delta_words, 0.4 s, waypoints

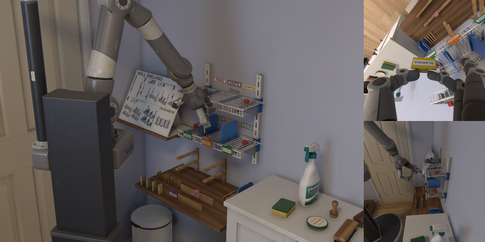R 110 671 1844, 44 88 18, -1 -19 98, 16, tips 0 -23 158, 30 97 176, 0 17 160, -30 95 175. Base. Camera 1131, 0 34 94, 100 0 0

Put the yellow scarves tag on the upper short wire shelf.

R right 26 up 58 away 23 tipnear 6 ccw 21 tipright 4 close 15t500508496i500500500m500489494r500500500 B500500500
